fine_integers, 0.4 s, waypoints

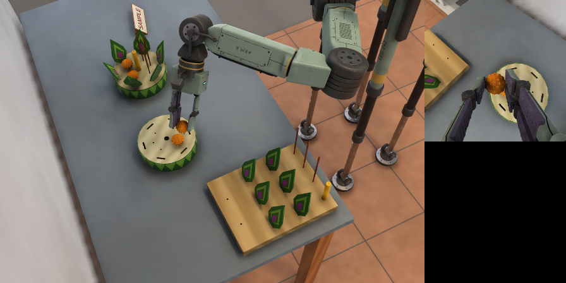R 769 143 908, 41 37 -83, 67 -74 0, 33. Base. Camera 933 844 1913, -17 -51 -84, -90 42 -7
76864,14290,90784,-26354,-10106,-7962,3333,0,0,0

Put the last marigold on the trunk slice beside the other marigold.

77828,7151,87401,-26955,-9091,-8098,3066,-4,12,0
